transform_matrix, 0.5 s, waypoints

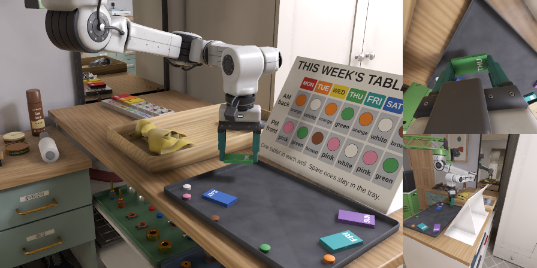R 492 -317 68, 0 0 -100, 39 -92 1, 69. Base. Camera -364 -707 464, 81 47 -34, 50 -87 0
matrix: 0.920 0.391 0.005 0.492 0.391 -0.920 -0.004 -0.317 0.003 0.006 -1.000 0.068; gripper: 0.069
base: 0.000 0.000 0.000

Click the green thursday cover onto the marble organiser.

matrix: 1.000 -0.012 0.001 0.554 -0.012 -1.000 0.000 -0.216 0.001 0.000 -1.000 0.112; gripper: 0.059
